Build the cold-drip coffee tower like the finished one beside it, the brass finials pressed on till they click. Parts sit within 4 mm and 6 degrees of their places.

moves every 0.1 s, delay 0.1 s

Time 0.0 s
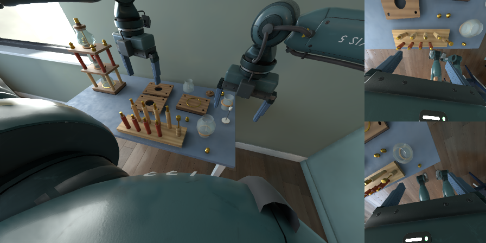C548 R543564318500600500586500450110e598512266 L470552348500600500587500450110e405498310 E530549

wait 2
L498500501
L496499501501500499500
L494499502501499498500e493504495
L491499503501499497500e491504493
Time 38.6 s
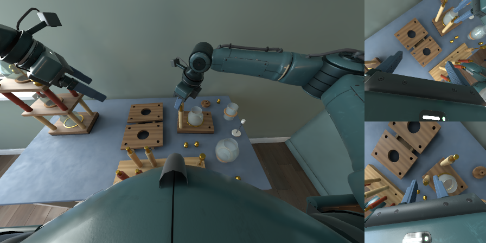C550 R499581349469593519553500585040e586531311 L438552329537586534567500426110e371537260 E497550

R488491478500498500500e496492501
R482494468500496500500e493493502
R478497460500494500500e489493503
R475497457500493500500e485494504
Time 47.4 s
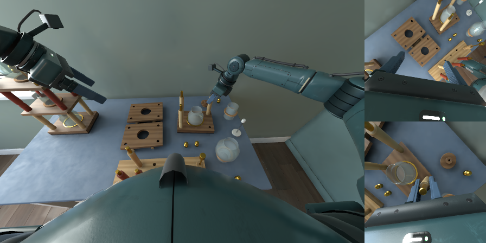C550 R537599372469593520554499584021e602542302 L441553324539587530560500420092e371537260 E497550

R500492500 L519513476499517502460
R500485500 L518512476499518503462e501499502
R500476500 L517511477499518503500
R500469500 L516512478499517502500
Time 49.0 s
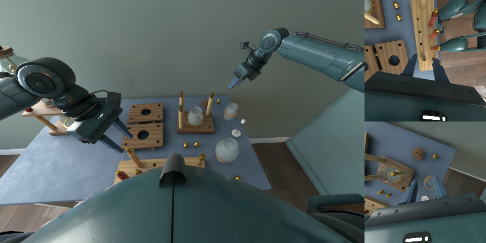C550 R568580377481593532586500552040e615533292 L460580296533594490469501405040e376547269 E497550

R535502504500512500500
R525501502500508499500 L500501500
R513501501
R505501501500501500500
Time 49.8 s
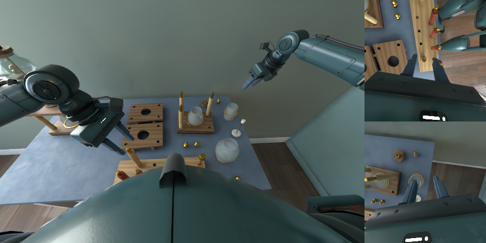C550 R583581378486593534593500537040e617534289 L460581296533594490470501405040e376547269 E497550

hold
R499500500
hold
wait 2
L500518500
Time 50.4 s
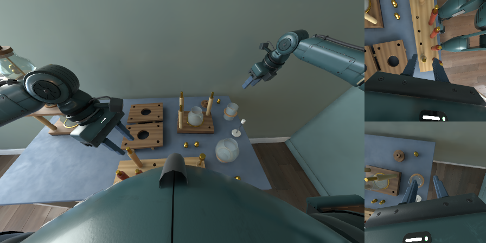C550 R582581378486593534593500538040e617534289 L460581296533594490470501405040e376547269 E497550

L500535501
L500542500
L500539500500500501500
L500527500
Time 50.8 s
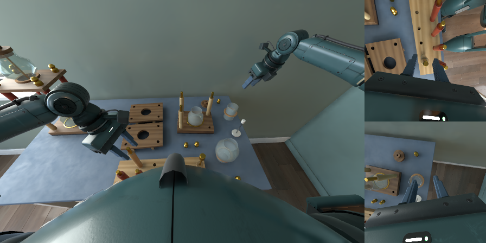C550 R582581378486593534593500538040e617534289 L460595296533594490470500405040e376553266 E497550

L500512500
L500503500
hold
L500500500
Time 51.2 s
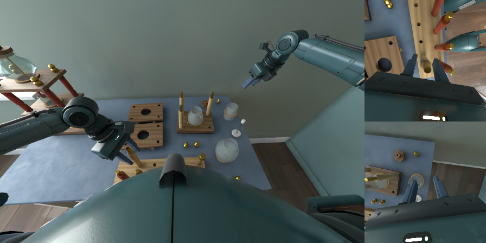C550 R582581378486593534593500538040e617534289 L460601296532594490470500405040e376554266 E497550

hold
L500500500500500500477
hold
hold
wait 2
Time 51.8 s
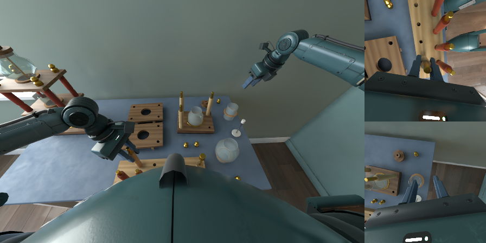C550 R582581378486593534593500538040e617534289 L460601296532594490470500405022e376554266 E497550

hold
L500498500
L500488500
L500475500
L500462500
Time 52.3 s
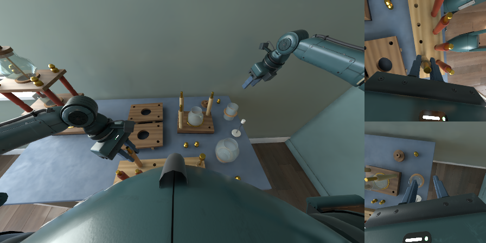C550 R582581378486593534593500538040e617534289 L460598296532594490470500405021e376554266 E497550

L500456501
L505467503
L511483507e507494517
L521495514500499499500
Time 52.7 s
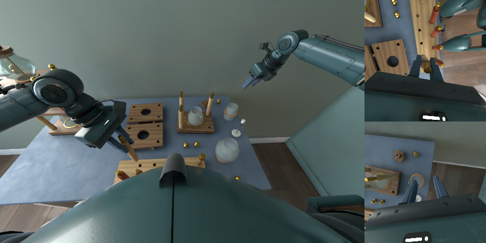C550 R582581378486593534593500538040e617534289 L461582297532594490470500405021e378548273 E497550

L531499521500497500500
L538501525500496500500
L542502529500495500500
L544503530500494500500
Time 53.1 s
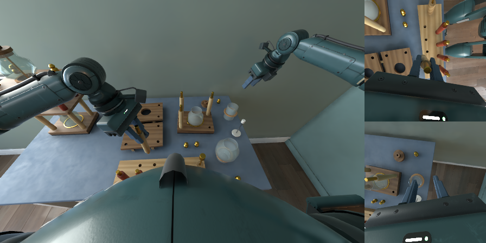C550 R582581378486593534593500538040e617534289 L473581305532594491473500404021e387550284 E497550

L544502530501494500500
L544502530501495499500
L544502529501495499500
L545502529500495500500
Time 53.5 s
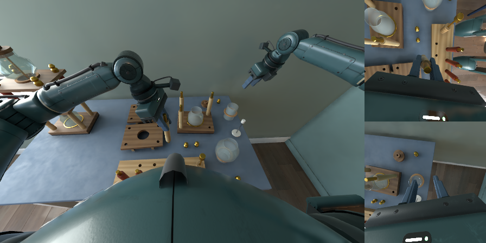C550 R582581378486593534593500538040e617534289 L495582319533594493482500402021e410552301 E497550

L545502529500495500500
L545502528501495499500
L546502528501495499500e545493513
L546504527501495500500e548491511
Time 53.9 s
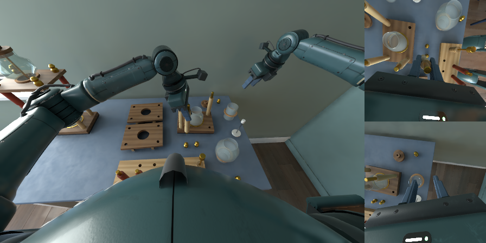C550 R582581378486593534593500538040e617534289 L512583329534594495488499401021e425551307 E497550

L546505527501495500500
L542506524501496499500
R500499500 L537508521501497499500
L527510515
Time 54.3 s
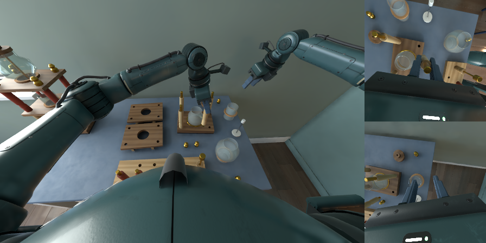C550 R582581378486593534593500538040e617534289 L534585341534594498495499400021e451548310 E497550

L517511510
L507512505500499500500
L502510502
L500507501
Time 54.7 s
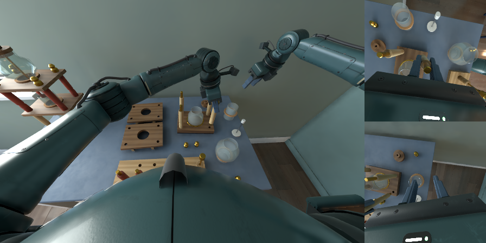C550 R582581378486593534593500538040e617534289 L541590344534594498497500400021e457549309 E497550

L500505500
hold
hold
hold
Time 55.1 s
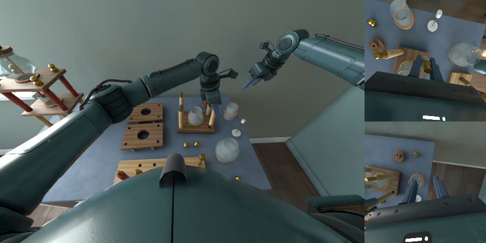C550 R582581378486593534593500538040e617534289 L541592345534594499497500400021e457550309 E497550

L499501500
L499503501
L499505501
L500506501
L500506500
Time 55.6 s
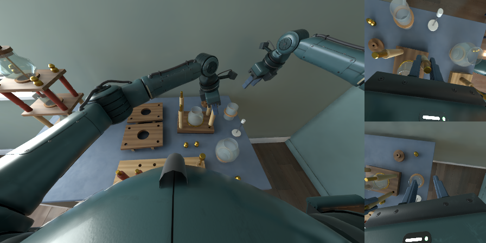C550 R582581378486593534593500538040e617534289 L541593345534594498497499400021e457551309 E497550

L500505500
L500505500
L500505500
L500506500
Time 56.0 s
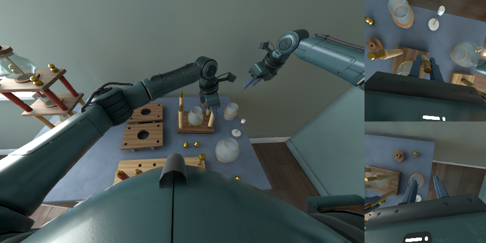C550 R582581378486593534593500538040e617534289 L541595345534594499497500400022e457552308 E497550

L500506500
L500505499
L500505500
L500505500
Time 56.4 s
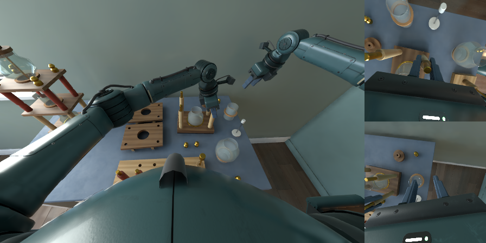C550 R582581378486593534593500538040e617534289 L541598345534594499497500400021e457553308 E497550

L500505500
hold
hold
L500500500
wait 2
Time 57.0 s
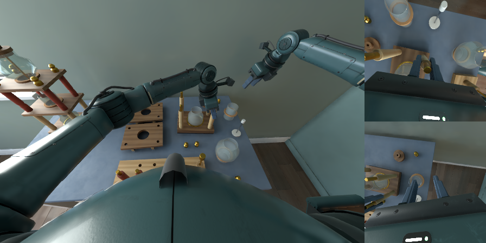C550 R582581378486593534593500538040e617534289 L541599345534594499497500400021e457554308 E497550

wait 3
L500499500500500500540
L500499500500500500540
L500498500500500500540
L500497500500500500540
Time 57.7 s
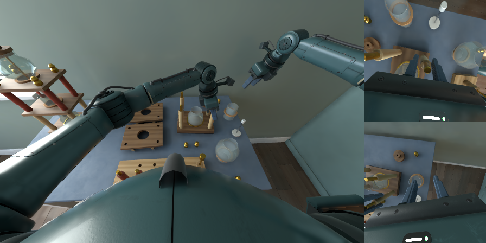C550 R582581378486593534593500538040e617534289 L541599345534594499497500400043e457553308 E497550

L500492500500500500540
L500486500500500500532
L500477500
L500470500
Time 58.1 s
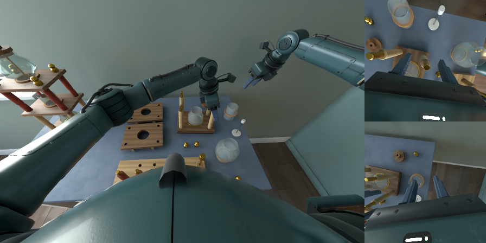C550 R582581378486593534593500538040e617534289 L541593345534594499497500400079e457551309 E497550

L500466500
L499467501
L493474502500496500500
L485481503500492500500
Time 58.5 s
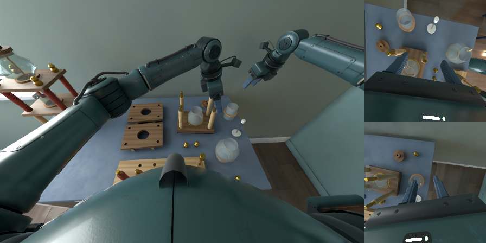C550 R582581378486593534593500538040e617534289 L539579345534594500499500400084e456544310 E497550

L474486506500487501500
L465488508500483501500e468495503
L460492509500482501500e462495501
L458495510499482501500e464498499
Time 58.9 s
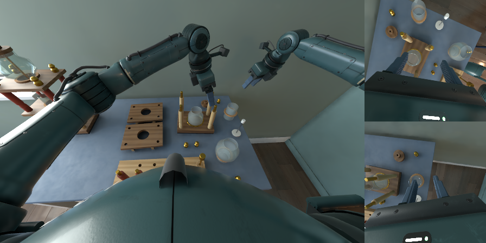C550 R582581378486593534593500538040e617534289 L525574348532594508522500402084e443542311 E497550

L458498510499482501500
L457501510499482501500
L456504510500481501500
L457505510500482501500
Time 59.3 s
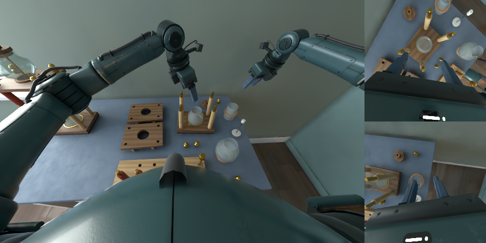C550 R582581378486593534593500538040e617534289 L507574353528595516548500412084e428543309 E497550

L457506511499482501500
L458508511499482501500
L458509511499481501500
L458509510499482501500
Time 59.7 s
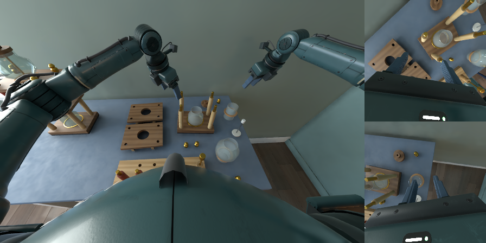C550 R582581378486593534593500538040e617534289 L490577358523595521568500427084e419545307 E497550

L458511510499482501500e477503489
L459513510499481500500e478501489
L460514511500481500500
L460515511500482501500
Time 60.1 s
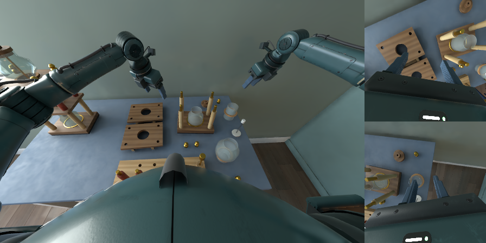C550 R582581378486593534593500538040e617534289 L470582363515595526588499452084e406547301 E497550

L460516510499482501500
L461518510499482501500
L463520511499482500500
L463523511499481500500
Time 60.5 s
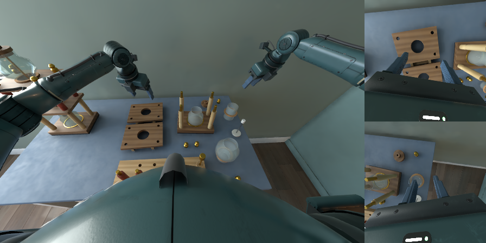C550 R582581378486593534593500538040e617534289 L453590368507596527597499478084e401550297 E497550

L465527510499482500500
L467532510499482501500
L473537509499485501500
L480540507500489500500
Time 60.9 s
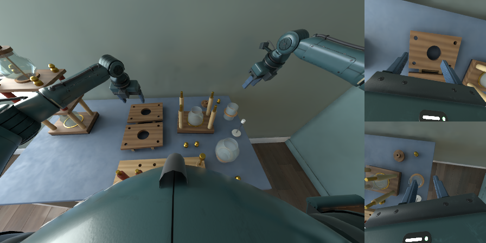C550 R582581378486593534593500538040e617534289 L440604373500596526600499504084e400555294 E497550

L488536504500494500500e502511497
L495527501
L499516501
L499509500
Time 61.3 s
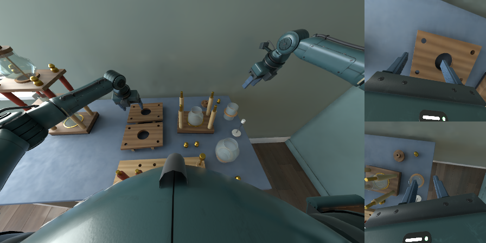C550 R582581378486593534593500538040e617534289 L436616374499597526600499509084e401558294 E497550

hold
hold
hold
hold
L501512500
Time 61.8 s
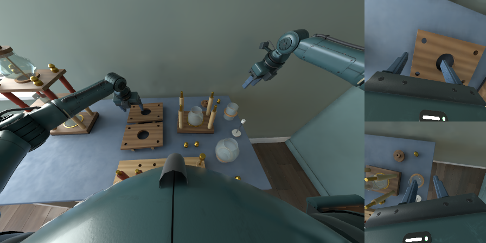C550 R582581378486593534593500538040e617534289 L436617374499596526600499509084e401560294 E497550

L501522500
L501520500
L500510500
hold
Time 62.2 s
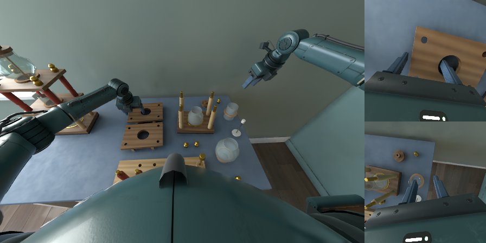C550 R582581378486593534593500538040e617534289 L437624374499596526600499509084e403563293 E497550

hold
hold
L500500500500499500475
hold
hold
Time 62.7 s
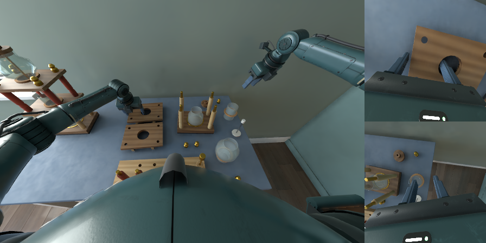C550 R582581378486593534593500538040e617534289 L437624374499596526599499510071e403563293 E497550

hold
hold
hold
L500494500
L500484500500500500504
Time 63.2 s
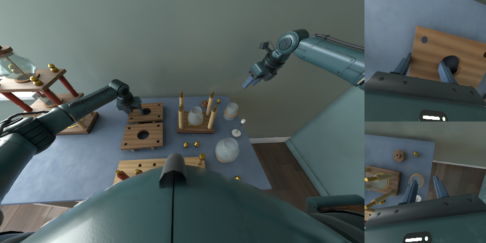C550 R582581378486593534593500538040e617534289 L437624374498596526599499510065e403563293 E497550

L501472501
L502463500
L506458498e494482503
L511454497500501499500e496481504
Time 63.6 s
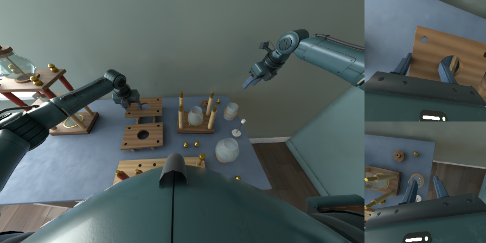C550 R582581378486593534593500538040e617534289 L438609374498596527600499510066e400557294 E497550

L517454495e499482505
L522456494500501500500e503483507
L528459493500502500500e508484510
L533463493
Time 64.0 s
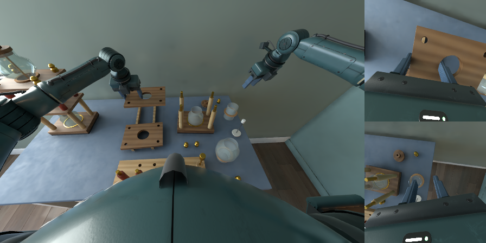C550 R582581378486593534593500538040e617533289 L447590371499596527600499507066e402549297 E497550

L537467493500502499500
L540473493500503500500
L544479493500503500500
L547484493500502499500
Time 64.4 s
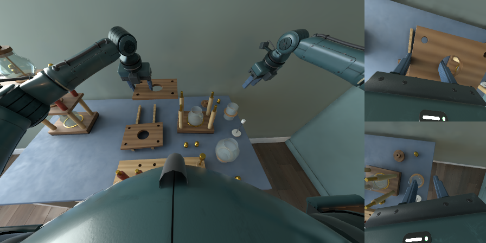C550 R582581378486593534593500538040e617534289 L464578367499596527600500504066e411545303 E497550

L548488493500502499500
L549492493500503499500e530493512
L550496492500503499500e532494511
L550499491500503499500e535497510
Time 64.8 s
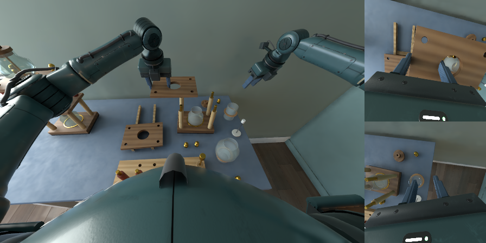C550 R582581378486593534593500538040e617534289 L485574363501596526600499500066e424542309 E497550

L546503491501503500500e532500507
L542505491e530501505
L532507492500501499500e523502503
L521509494
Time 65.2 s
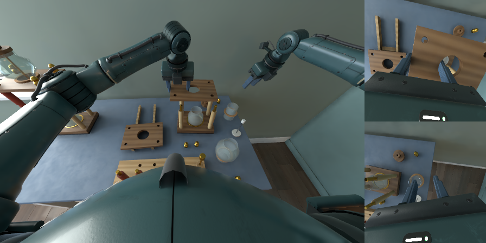C550 R582581378486593534593500538040e617534289 L503577359501596527600500497066e437542311 E497550

L511511497
L504510499
L500508500
L499506500
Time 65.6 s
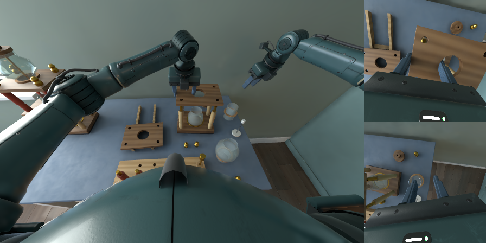C550 R582581378486593534593500538040e617534289 L506581359502596526600499497066e439545311 E497550

hold
hold
hold
L500501500
L500503499
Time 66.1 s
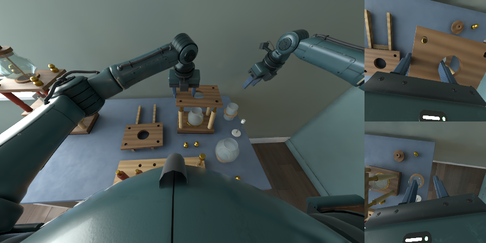C550 R582581378486593534593500538040e617534289 L506582359502596526600499497066e439545311 E497550

L500505499
L500505500
L500505500
L500505500
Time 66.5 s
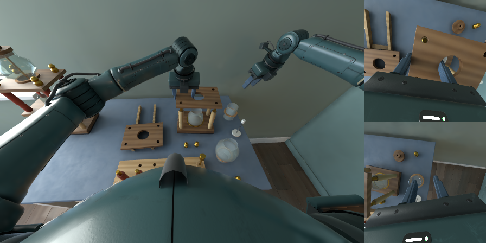C550 R582581378486593534593500538040e617534289 L506585359502596526600499497066e439547310 E497550

L500505499
L500505500
L501505500
L501505500
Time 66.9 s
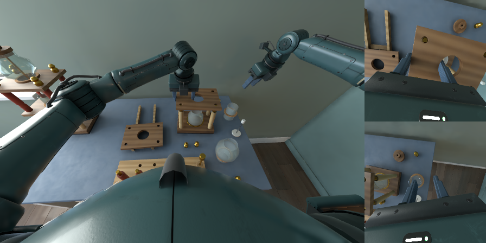C550 R582581378486593534593500538040e617534289 L506587359502596526600499497066e439548310 E497550

L500505500
L500505500
L500505500
L500505500
